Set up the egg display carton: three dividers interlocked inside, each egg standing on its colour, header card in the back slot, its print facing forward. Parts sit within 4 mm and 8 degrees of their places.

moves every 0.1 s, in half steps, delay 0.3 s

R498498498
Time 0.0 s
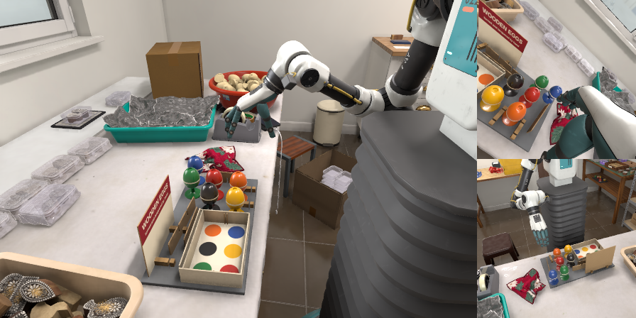C531 R507589430500600500400500507096t515488623i521606624m504606625r487607622l472604602e603575437

hold
Ri501500500r500489501l500498501
Ri502500500m501500500r500458494l502476507
Ri502500500m502500500r502437467l506446496
Rm502500500r503449447l507439468
Rr502476457l505461455
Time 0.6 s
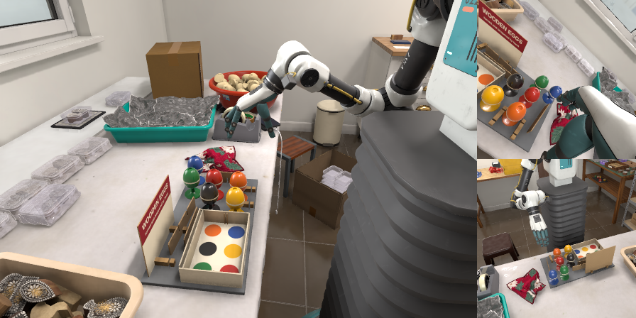C531 R507589430500600500400500507096t515488623i522605624m504606625r487600622l472602603e603575437

Rl501488464
Rl500500486
Rr500500498l501500496
Rr501500498l501500498 B498500503
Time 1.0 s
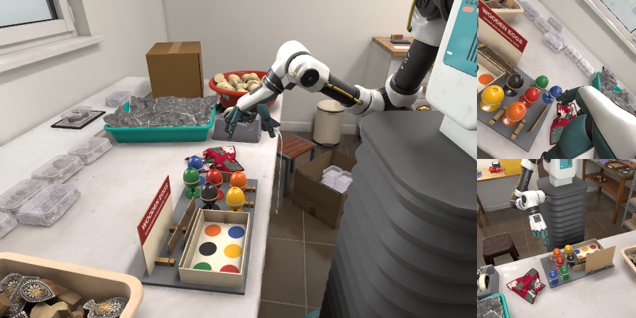C531 R507589430500600500400500507096t515488623i523606624m506606625r490539572l479537570e603575437

Rr501500498 B492501513
Rr500500498 B484501526
Rl500501499 B476501539
R507494495 B468502549
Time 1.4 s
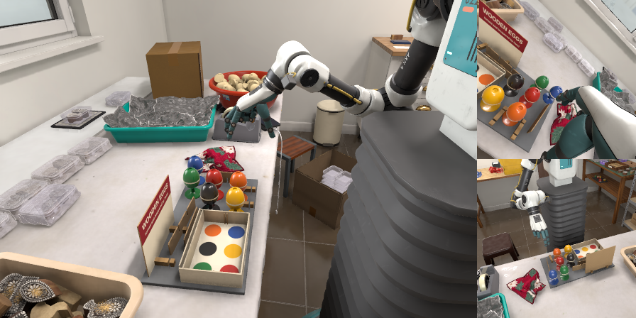C531 R507589430500600500400500506096t515488623i523606624m506606625r490539569l479538562e603575437

Rr500501499 B462502559
Rl500500499 B457502568
Rr500501499 B454501575
Rr500501499 B451501579
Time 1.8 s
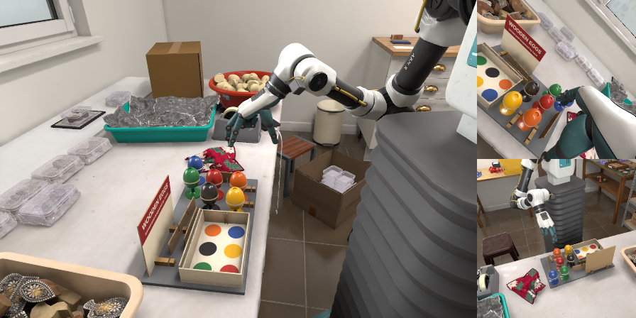C531 R509589418500600500400500494096t515488623i523606624m506606625r490539568l479539560e604575436

B449500581
B450501579
B452501577
B456501571
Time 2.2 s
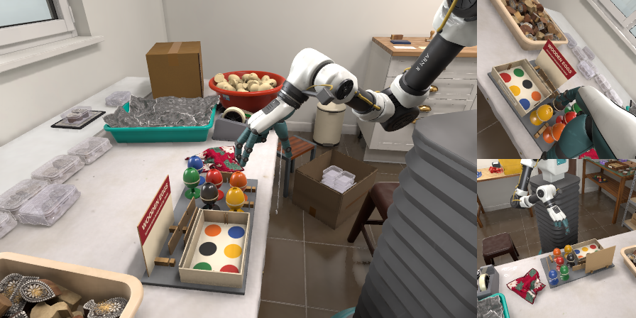C531 R516589396500600500404500473096t515488623i523606624m506606625r490540567l479539560e605575435

B460501565
B465502555
B472502545
B480501533
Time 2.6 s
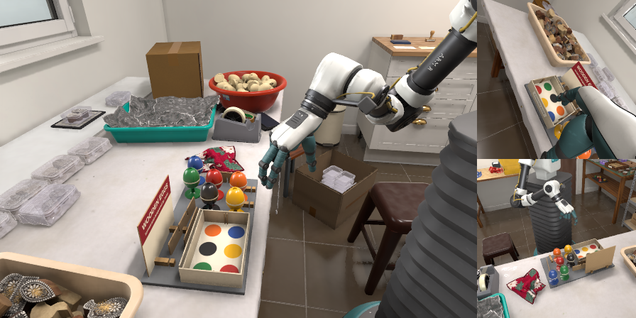C531 R528589378500600500412500453096t515488623i523606624m506606625r490540566l479539560e606575435

B488501519
hold
hold
hold
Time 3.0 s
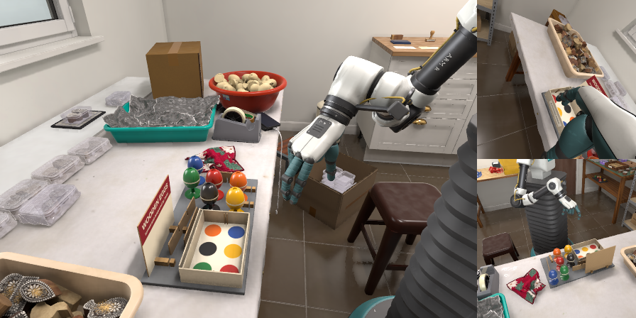C531 R537589369500600500418500442096t515488623i523606624m506606625r490540566l479539560e607575434

hold
hold
hold
R500498498
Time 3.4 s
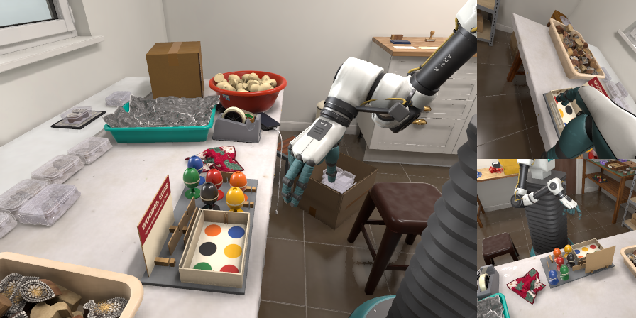C531 R536589368500600500419500442096t515488623i523606624m506606625r490540566l479539560e607575433

R489500502500502498500
R476504507502506498500
R457508517505508497500
R443510528505512497500
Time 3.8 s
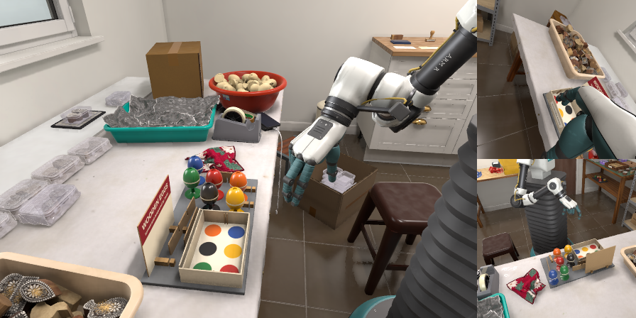C531 R536589368500600500419500442096t515488623i523606624m506606625r490540566l479539560e607575434

R425506541505518497500
R413500552505524497500
R402492562503528497500
R396480573502530498500
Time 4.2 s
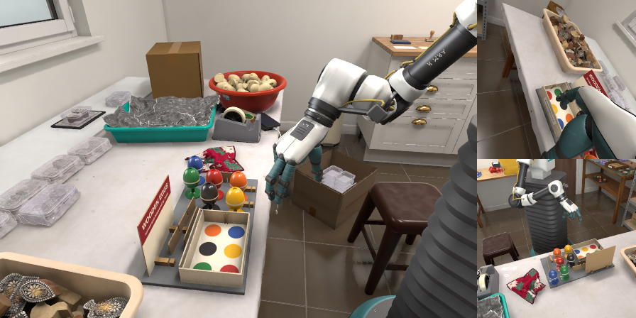C531 R528591373503600502415503447096t515488623i523606624m506606625r490540566l479539560e601571438

R394468581502532502500
R395456585501534504500
R402448583499534506500
R416444575496532507500
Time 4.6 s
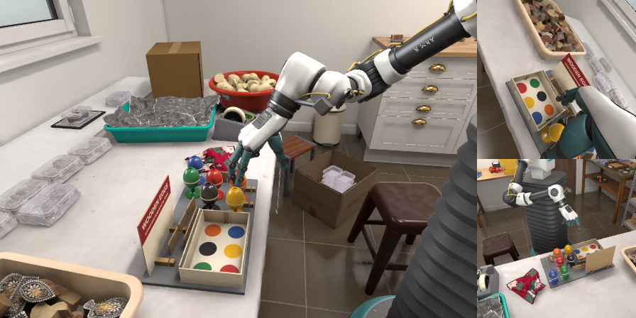C531 R508590386505600503407506464096t515488623i523606624m506606625r490540566l479539560e588558446

R430444566496528507500
R449452552499522506500
R468466534499514504500
R484482517
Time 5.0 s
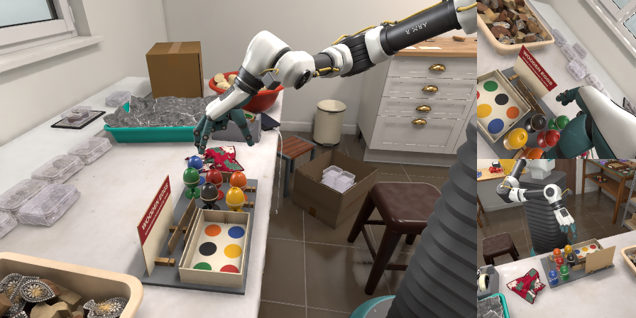C531 R490580402503600501401503486096t515488623i523606624m506606625r490540566l479539560e579543453

hold
hold
hold
hold
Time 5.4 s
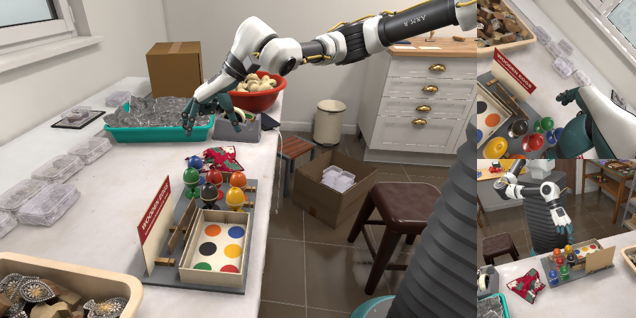C531 R483575409501600500400501494096t515488623i523606624m506606625r490540566l479539560e576536455

hold
R503494497
R505494495
hold
R502496498
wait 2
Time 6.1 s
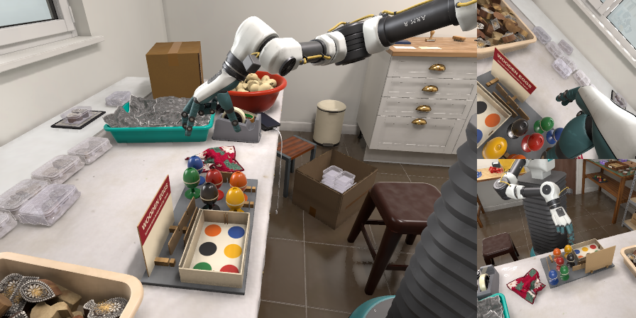C531 R484575408500600500400500494096t515488623i523606624m506606625r490540566l479539560e575536455

R497514493t500506501i500491501m500493500
R492532488500496502500t500512501i500485501m500488500
R488556479500494502500t500513501i501486501m500488500
R485568476500492502500t500513500i501489500m500488500
R485582474500492500500t500512500i500496500m500488500
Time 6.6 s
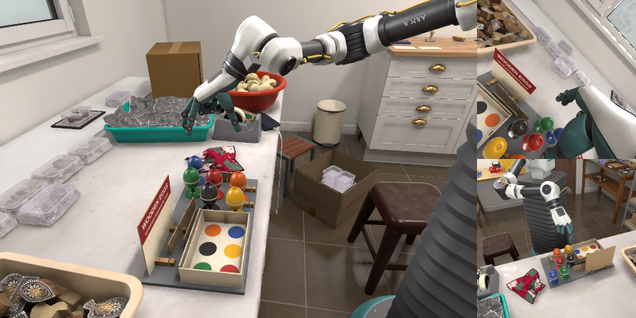C531 R483575408500600500400500494096t515489623i523603625m506605625r490540566l479539560e576537454

R486586479502492500500t500506500i500496500m500495500
R491582484t500504500i500496500m500495500
R496572489t500510500i500495500m500496500r500500499l500500499
R499556496500498502500t500502500i500498500m500497500r500500499l500501500
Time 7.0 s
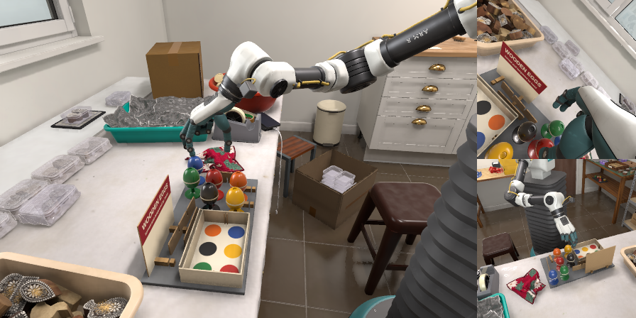C531 R480588404500600499401500489067t515506624i524587626m506588625r490540566l479539560e577553442

R500538498t501513499i499494500m500493499r500500498l500501499
R502518498t500496500i500501500m500501500r500500501l500500501
R502504498m500502500r500500501
hold
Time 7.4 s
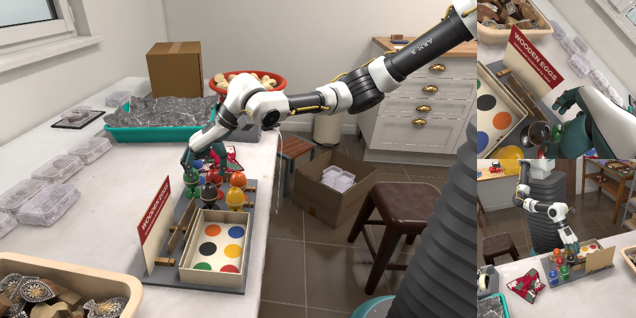C531 R479603402500600500401500487054t515514624i524583626m506583625r490540566l479539559e579561433

Ri500501500
hold
hold
hold
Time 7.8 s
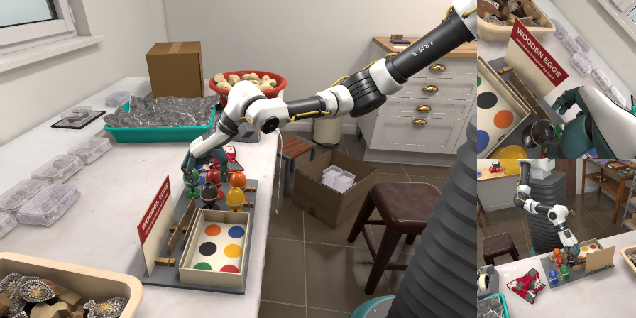C531 R479606402500600500401500486058t515511624i524583626m506583625r490540566l478539560e580563432

R502496500
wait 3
R502514500
R502532502
R504544501
R502542500
R502538498
R502528500
